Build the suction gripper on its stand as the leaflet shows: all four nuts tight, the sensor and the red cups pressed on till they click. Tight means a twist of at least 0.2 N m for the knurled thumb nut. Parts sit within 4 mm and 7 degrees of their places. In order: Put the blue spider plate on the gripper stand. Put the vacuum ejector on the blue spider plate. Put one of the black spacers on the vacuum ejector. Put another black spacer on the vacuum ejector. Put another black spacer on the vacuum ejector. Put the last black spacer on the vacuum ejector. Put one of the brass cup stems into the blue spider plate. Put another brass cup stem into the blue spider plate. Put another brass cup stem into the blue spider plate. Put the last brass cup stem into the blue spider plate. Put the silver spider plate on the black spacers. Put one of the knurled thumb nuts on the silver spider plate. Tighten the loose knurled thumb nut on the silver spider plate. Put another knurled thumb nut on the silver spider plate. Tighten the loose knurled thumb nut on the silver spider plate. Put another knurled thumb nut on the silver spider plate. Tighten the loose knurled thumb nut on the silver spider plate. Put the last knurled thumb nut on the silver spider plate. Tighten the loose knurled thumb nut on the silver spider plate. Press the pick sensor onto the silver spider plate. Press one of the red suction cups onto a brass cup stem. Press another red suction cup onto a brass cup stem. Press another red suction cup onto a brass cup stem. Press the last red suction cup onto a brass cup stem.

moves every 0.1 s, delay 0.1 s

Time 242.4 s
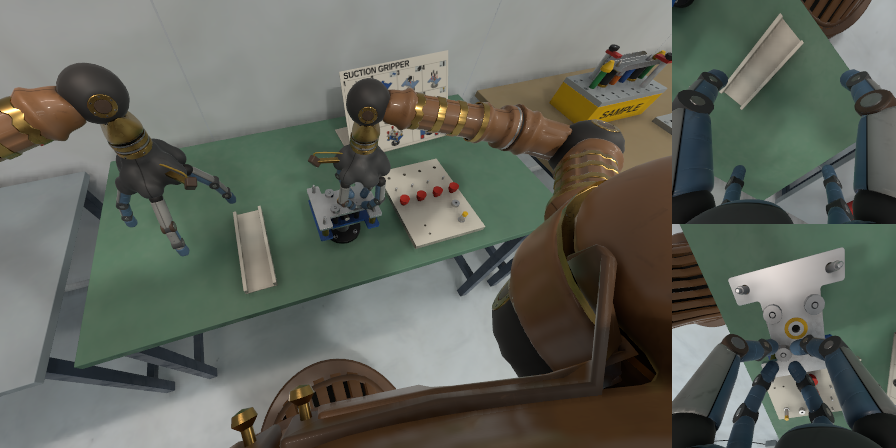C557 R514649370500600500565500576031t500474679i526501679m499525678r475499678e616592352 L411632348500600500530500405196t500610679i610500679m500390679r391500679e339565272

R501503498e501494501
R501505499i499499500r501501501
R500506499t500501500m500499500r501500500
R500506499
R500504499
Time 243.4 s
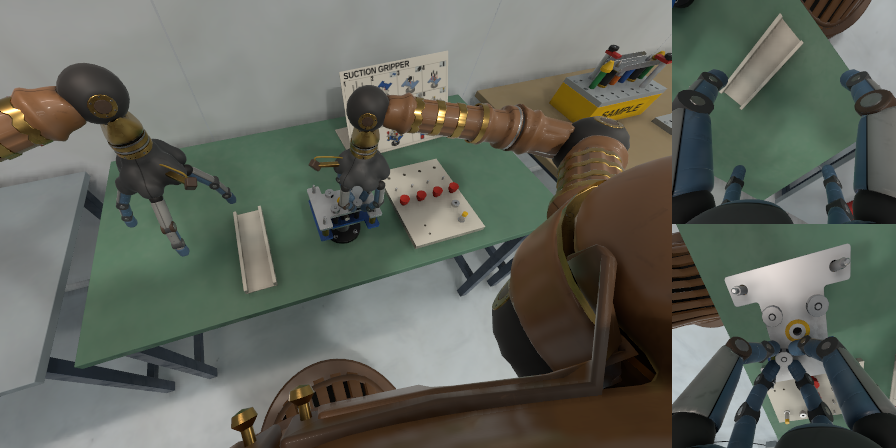C557 R514653370500600500565500576023t500479680i522500679m500522680r478500679e617590352 L411632348500600500530500405196t500610679i610500679m500390679r391500679e339565272

Rt500512493i484500491m500484490r515500491
Rt500519488i474500484m500474483r525500484
Rt500518490i476499486m500475485r523500486
Rt500522486i470499480m500470480r529500481
Rt500523485i469499478m500468478r531500479
hold
R500499499501501500500t500524485i468499478m501467477r532500478
R500499499501507500500t500524484i467499477m501466476r533500477
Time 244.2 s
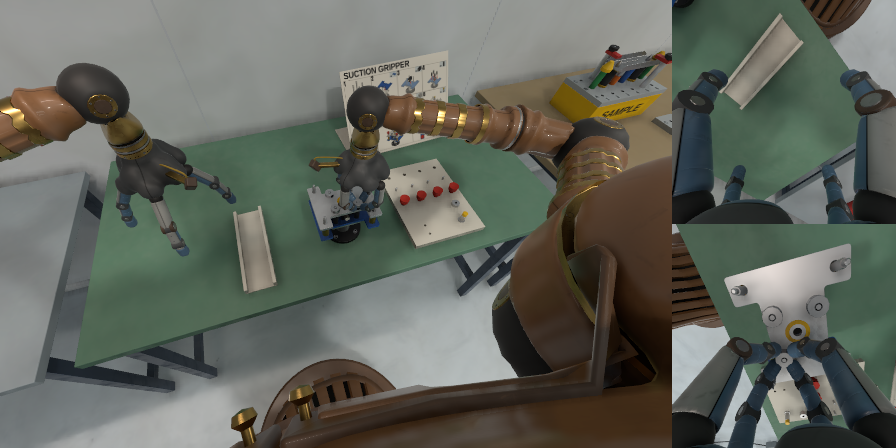C557 R514653370500600500565500576019t500481678i520501678m499520678r481500678e617591352 L411632348500600500530500405196t500610679i610500679m500390679r391500679e339565272

R500499499500513500500t500523485i468499478m501467477r532500478
R500499500500516500500m501467478r531500479
R500499500500517500500t500524485i466500477m500465476r533499477e498502501
R500499499501516500500t500524484i466501476
R500499499501516500500i467503477m497466477r532496478
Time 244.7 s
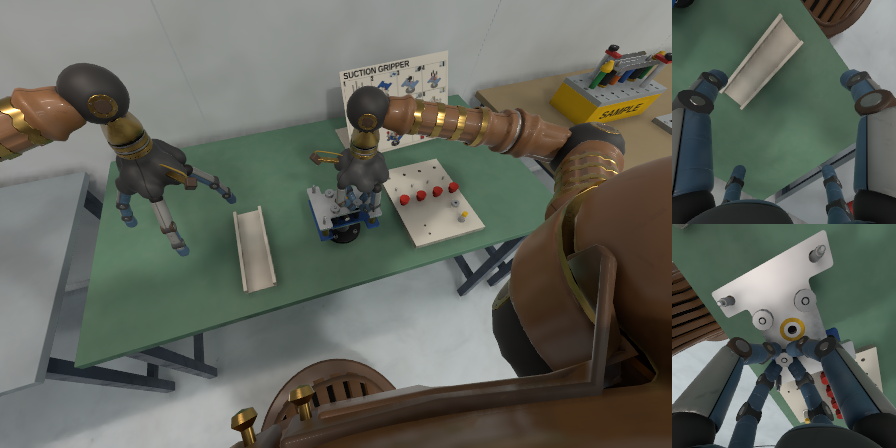C557 R514653370500600500581501559018t500481678i519498678m503519678r481502677e616593351 L411632348500600500530500405196t500610679i610500679m500390679r391500679e339565272

R500498500500515500500
R500498500500514500500i466505476m494466476r531494478
R500498500500514500500
R500498499500514500500i469506478m494468478r530494479
R500498499501513500500
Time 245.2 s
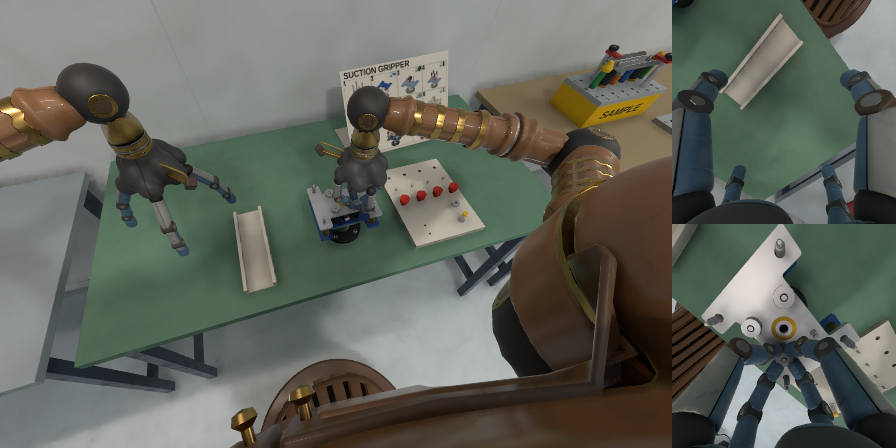C557 R514653370499600500594501533015t500483677i518497677m503517677r483503677e616596350 L411632348500600500530500405196t500610679i610500679m500390679r391500679e339565272

R500499499501512500500i468507477m493467477r531493478e499500501
R500499499500511500500
R500499500500511500500
R500499499500510500500t501524484i467508476m493466475r532492477
R500499499500509500500r533491476e493525495
